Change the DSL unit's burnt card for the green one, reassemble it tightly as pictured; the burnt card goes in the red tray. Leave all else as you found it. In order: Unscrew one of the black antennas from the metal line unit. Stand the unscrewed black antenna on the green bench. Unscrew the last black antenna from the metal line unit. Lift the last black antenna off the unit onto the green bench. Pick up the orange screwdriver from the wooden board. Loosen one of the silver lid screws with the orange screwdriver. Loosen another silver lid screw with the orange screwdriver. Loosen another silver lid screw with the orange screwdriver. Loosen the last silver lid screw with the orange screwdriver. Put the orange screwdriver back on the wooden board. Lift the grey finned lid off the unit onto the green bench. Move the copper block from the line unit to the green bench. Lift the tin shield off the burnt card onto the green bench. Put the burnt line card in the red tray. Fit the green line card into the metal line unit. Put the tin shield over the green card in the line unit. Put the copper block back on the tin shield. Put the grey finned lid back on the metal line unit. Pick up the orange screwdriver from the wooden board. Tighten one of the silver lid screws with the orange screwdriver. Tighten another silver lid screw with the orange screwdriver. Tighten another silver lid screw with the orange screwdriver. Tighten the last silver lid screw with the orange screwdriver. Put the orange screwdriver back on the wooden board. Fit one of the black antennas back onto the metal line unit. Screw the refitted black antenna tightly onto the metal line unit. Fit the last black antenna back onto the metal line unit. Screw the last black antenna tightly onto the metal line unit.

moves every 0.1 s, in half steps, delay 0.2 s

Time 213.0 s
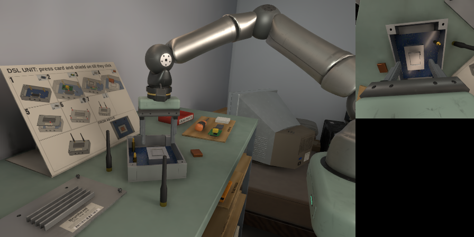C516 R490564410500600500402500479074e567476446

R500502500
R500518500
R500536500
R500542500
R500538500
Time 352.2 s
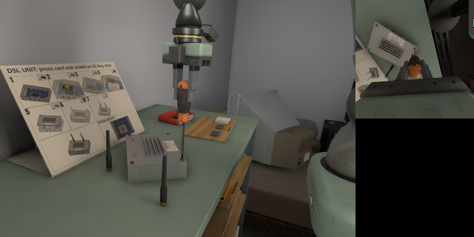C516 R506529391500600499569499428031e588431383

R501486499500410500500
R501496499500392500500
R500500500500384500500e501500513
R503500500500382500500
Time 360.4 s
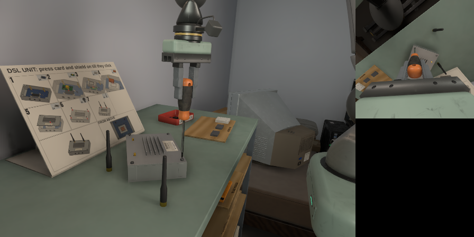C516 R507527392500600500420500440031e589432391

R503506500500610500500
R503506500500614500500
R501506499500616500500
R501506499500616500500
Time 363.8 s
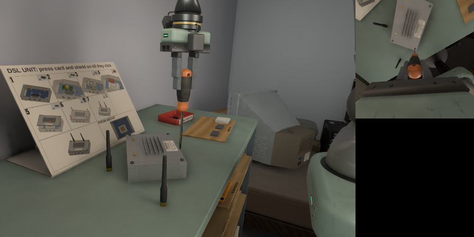C516 R505521393500600500575500566031e589431384

R457500545500398500500
R457502545500398500500
R457500545501398501500
R457500545501398501500
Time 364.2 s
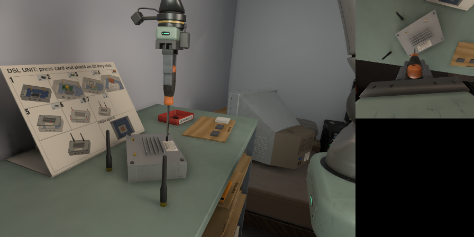C516 R496521402501600500508500600031e581434391

R457500545500398500500
R454500545500398500500
R454500545500398500500e465536554
R456500544500400500500
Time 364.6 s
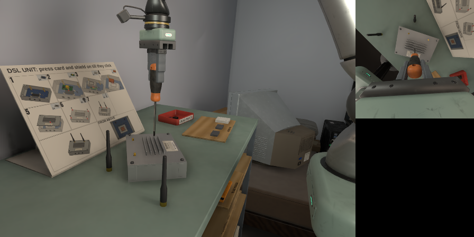C516 R488521411500600500444500583031e573440399

R454500545499400501500
R453500543499398501500
R454500545501398501500
R456502541501400501500
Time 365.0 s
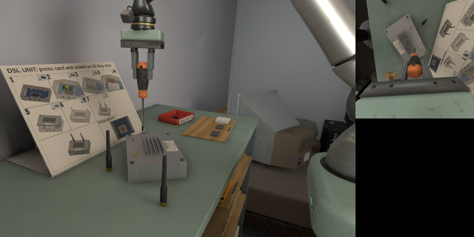C516 R476520422500600500400501510031e565448411

R463512534500406500500
R472522526500420500500
R484522515500450500500
R496516504499478501500
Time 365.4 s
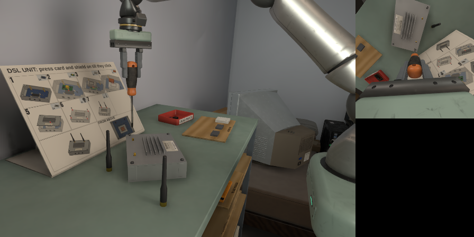C516 R467521430500600500416500446031e556459419

R500508500
hold
R500500500
hold
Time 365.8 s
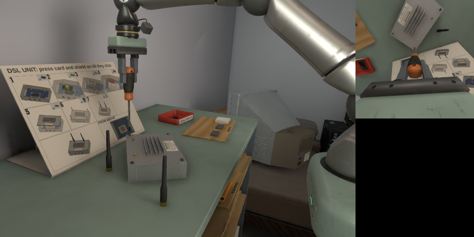C516 R465525433500600499438500422031e554462421

R500502500
R500514500
R500524500503508500500
R500516500503548500500
R501508499500592500500
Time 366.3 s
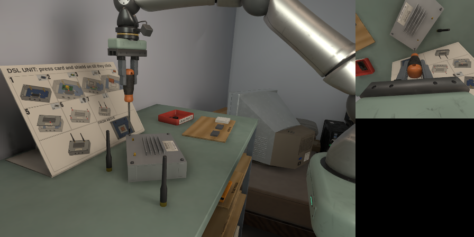C516 R465527433500600499437500422031e554463421

R501508501500612500500
R501508499500616500500
R501508499500616500500
R501508499500616500500
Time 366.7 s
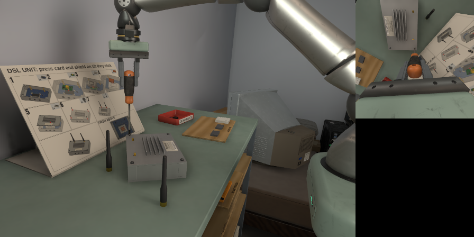C516 R465528433500600500405500469031e554461418

R500508497500616500500
R500506497500616500500
R500506497500616500500
R499506499500616500500
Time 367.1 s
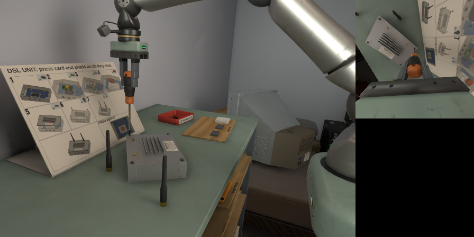C516 R465528433500600501422500562031e553458413

R499506499500616500500e495496486
R499506499500616500500
R499506499499616501500
R497506497500616500500
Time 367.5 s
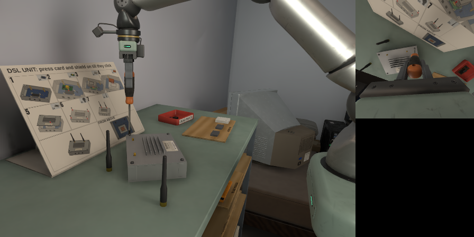C516 R465528432501600500498500600031e551457408

R497506497500616500500
R497506497500616500500
R496506498500616500500
R496506498500616500500
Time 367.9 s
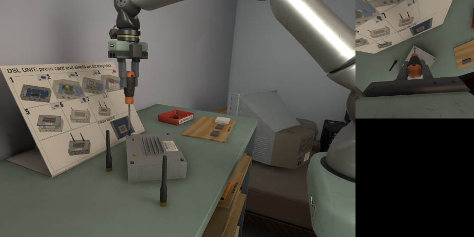C516 R465528432500600500575500566031e550456404

R497506500500616500500
R497506500501616501500
R497506500500616500500
R499506501500616500500
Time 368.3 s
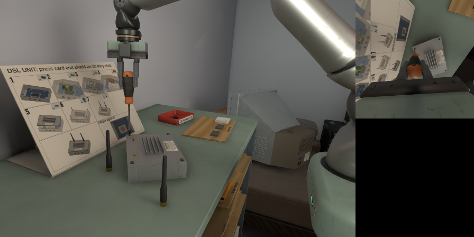C516 R465528432500600499599500484031e548457399

R499504501500616500500
R499500501501604499500
R497492500501534499500
R499484499500456500500
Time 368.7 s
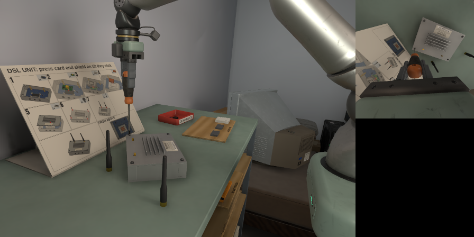C516 R465528432499600499560500420031e546457394

R501486499500410500500
R501496499500392500500
R501500499500386500500
R504500499500382500500
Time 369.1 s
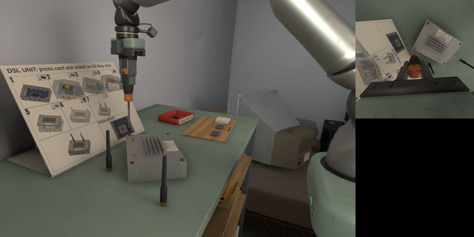C516 R464526432500600500579500438031e546457395

R503500497500382500500
R501500499499384499500
R501498501499382499500
R501500501500382500500
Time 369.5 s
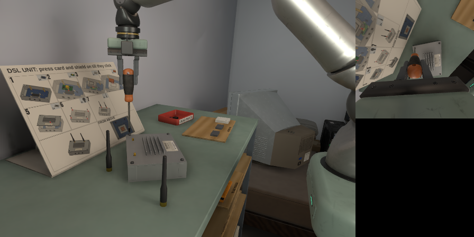C516 R465526431500600500597500522031e549456399

R503500500500384500500
R501500501500384500500
R501500504500382500500e510504529
R501500501500382500500
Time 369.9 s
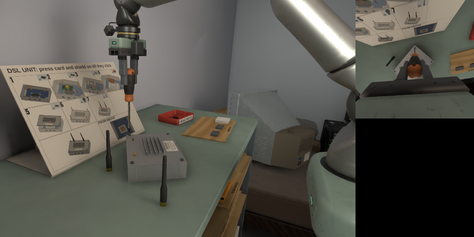C516 R465526432500600500544500590031e550456404

R501500501500382500500
R499500501500382500500
R499500501500382500500
R499500501500384500500
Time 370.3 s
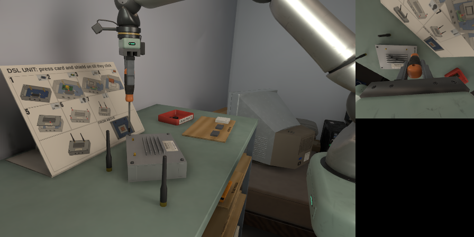C516 R465526432500600500456500590031e552457409

R499500501500384500500
R499500501500382500500
R499502501500382500500
R499502501500390500500
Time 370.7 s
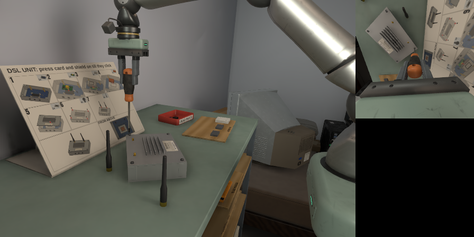C516 R465526433500600500402500522031e553458414

R499500501500432500500
hold
hold
R500500497500500500500
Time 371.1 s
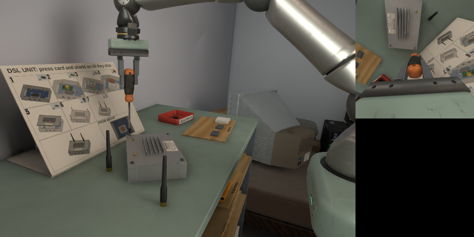C516 R465526433500600500409500459031e554460418

hold
R499508499
R499516499
R501514499
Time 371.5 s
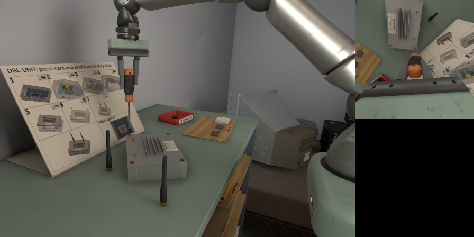C516 R465527433500600500409500459031e554460418

hold
hold
hold
R500506500497548500500
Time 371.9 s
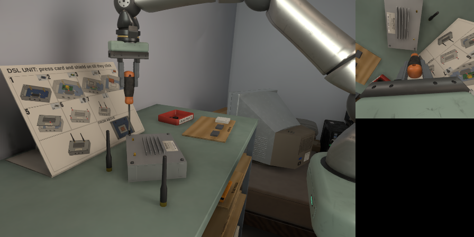C516 R465528433500600501409500459031e554460418

R501506501497596500500
R501506501499614499500
R501506499500616500500e496494484
R501506499500616500500
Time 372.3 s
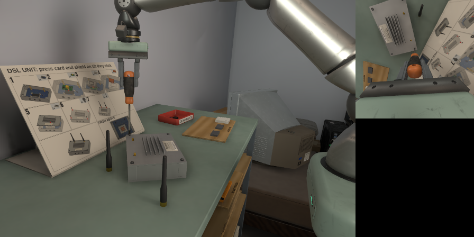C516 R465528433500600500400500504031e554459416

R501506499500614500500
R500506497500614500500
R500506497500616500500
R500506497500616500500
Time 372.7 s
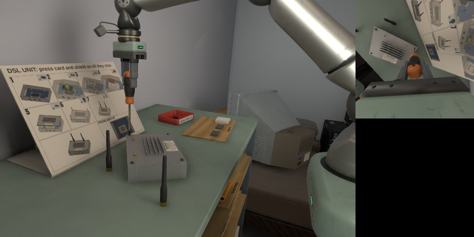C516 R465528433500600500430500572031e553458412

R499506499500616500500
R499506499500616500500
R499506499500616500500
R499506499500616500500
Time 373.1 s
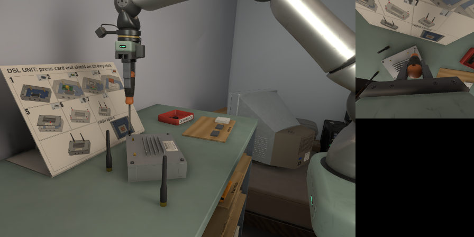C516 R466528432500600500521500598031e551457407

R497506500500616500500
R497506500500616500500
R497506500500616500500
R497506500500616500500
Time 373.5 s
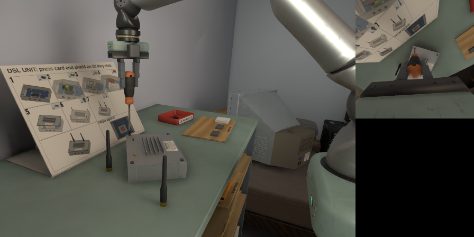C516 R465528432500600500589500546031e549456402

R497506500500616500500
R497506500500614500500
R497506503500616500500
R497504503500616500500
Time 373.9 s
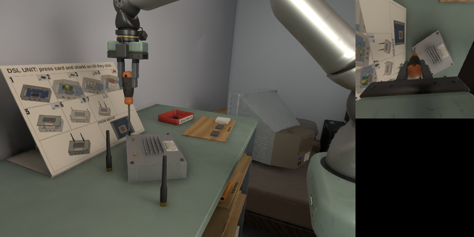C516 R465528432500600500592500462031e547457397

R499500501500602500500
R500492500500534500500
R499484499500458500500
R501486499500410500500
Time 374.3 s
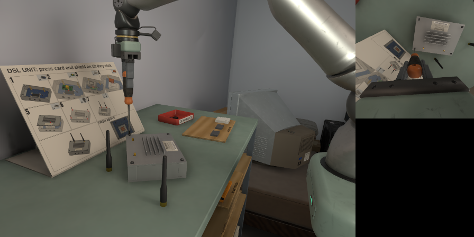C516 R464528432500600500544500410031e545458393

R501496499500390500500
R501500499500384500500
R503500500500384500500
R503500500500384500500
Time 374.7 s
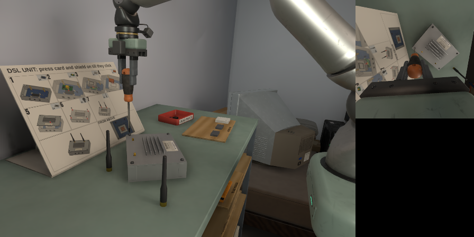C516 R464526432500600500590500457031e547457395

R503500500500382500500
R503500500500382500500
R503498500500384500500e513500529
R501498501500384500500
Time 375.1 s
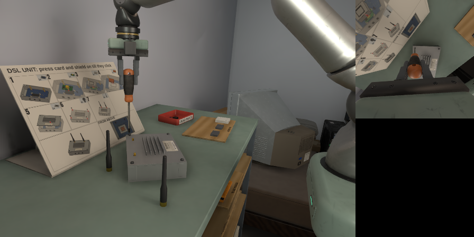C516 R465526432500600500590500544031e549456400

R503500503499382499500
R501500501499382499500
R500500503500384500500
R500502503500384500500
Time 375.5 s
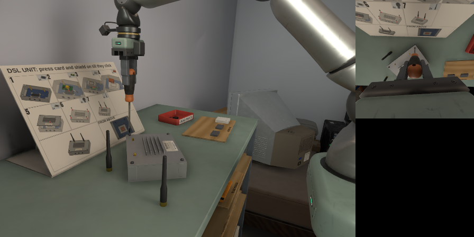C516 R465526432501600500522500598031e551456405

R500502503500382500500
R500500503500382500500
R500500503500382500500
R499500501500382500500
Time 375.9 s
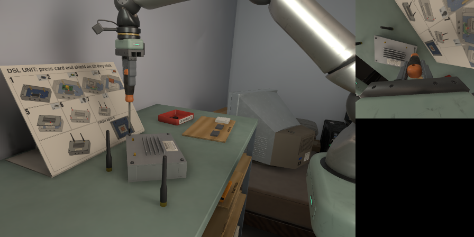C516 R465527433501600500438500578031e552458410

R497500500500382500500
R497500500499384501500
R497500500499392501500
R499500501500432500500
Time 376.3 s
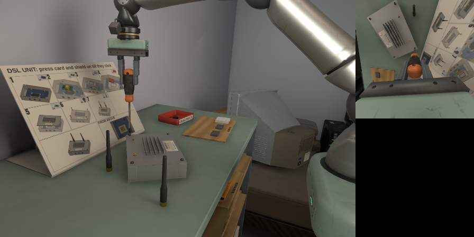C516 R465527433500600500400500499031e553459415

R500500500500476500500
hold
hold
R499510499
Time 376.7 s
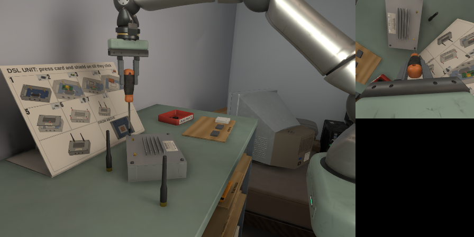C516 R465527433500600500409500459031e554461418

R500518500500508500500
R500514500500548500500
R503506500500592500500
R501506499500610500500
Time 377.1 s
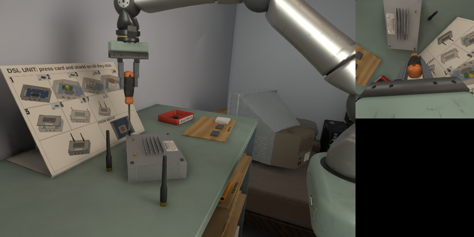C516 R465528433500600500408500461031e554461418

R501506499500614500500
R501506499500616500500
R501506499500616500500
R500506497500616500500
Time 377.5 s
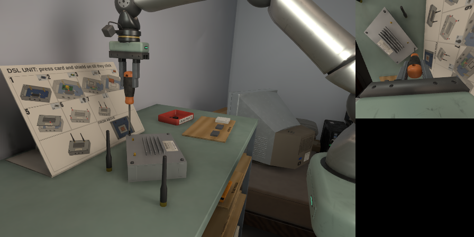C516 R465528433500600500407500536031e553459413

R500506497499616499500
R500506497500616500500e494496484
R500506497500616500500
R499506499500616500500
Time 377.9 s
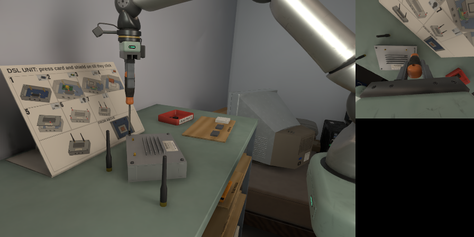C516 R466528432500600500468500595031e552457408

R497506497500616500500
R497506497500616500500
R499506499500614500500
R497506500499614501500
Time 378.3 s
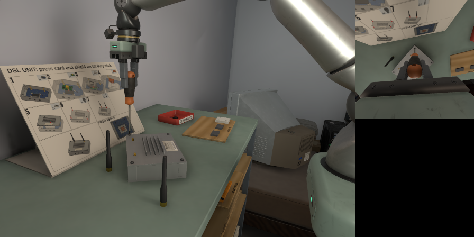C516 R465528432500600500561500579031e550456404

R497506500499616501500
R497506500500616500500
R496506498500616500500
R496506501500616500500
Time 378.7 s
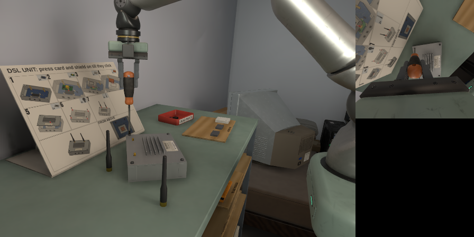C516 R465528432500600500600500505031e548456399

R496506501500616500500
R497504503500616500500
R499500501500602500500
R500492500501532501500
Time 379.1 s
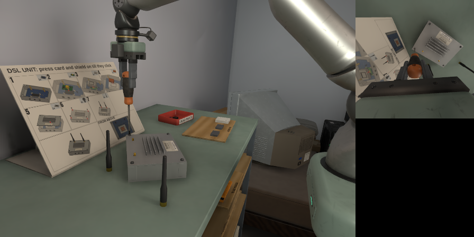C516 R464528432500600500567500426031e546458395

R500484497501456501500
R501486499500412500500
R503496500500392500500
R501500499500384500500
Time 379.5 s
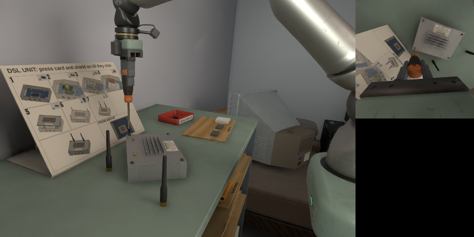C516 R464526432500600500564501423031e546457393

R503500500499382499500
R503500500499382499500
R503500500500384500500
R503498500500384500500
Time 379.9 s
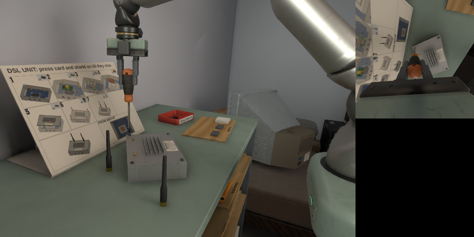C516 R465527432500600500600500500031e548456397

R501500501500382500500
R501500501500382500500
R501500501500384500500
R501500501500384500500
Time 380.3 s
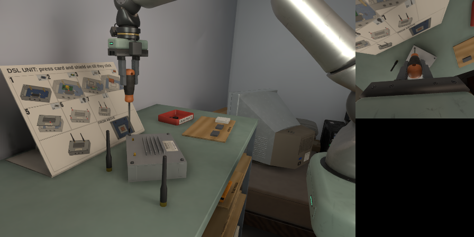C516 R465527432500600500562500578031e550456402

R500500503500382500500
R500500503500382500500e509506530
R500500503500382500500
R500500503500382500500
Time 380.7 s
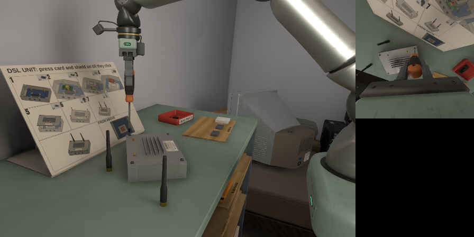C516 R465527432500600500478500597031e551456407

R499500501500382500500
R499500501500384500500
R499500501500384500500
R497502500500382500500
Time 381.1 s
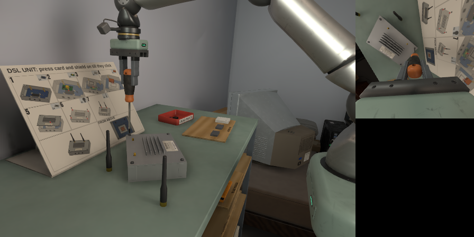C516 R465527433500600500410500543031e553458412

R497502500500390500500
R499500501500432500500
hold
R500500500
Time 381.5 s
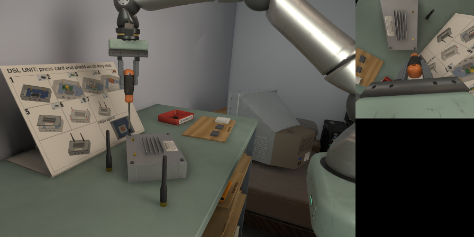C516 R465527433500600500407500463031e554460417

R500500500500500500500
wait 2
R500508497
R500516497500508500500
R500514500500548500500
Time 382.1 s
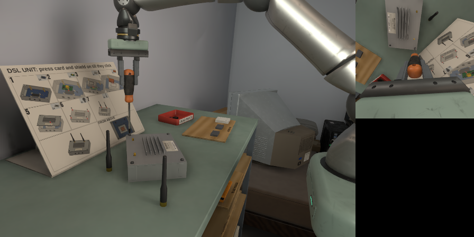C516 R465527433500600500409500459031e554461418

R501506501500590500500
R503506500500610500500
R503506500500616500500
R501506499500616500500
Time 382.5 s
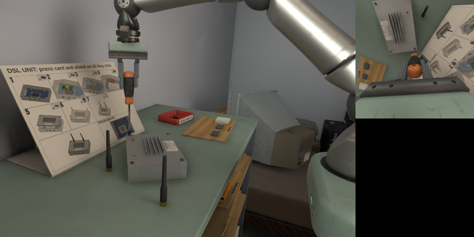C516 R465528433500600500400500493031e553460416

R501506499500614500500
R500506497500616500500
R500506497500616500500
R500506497500616500500
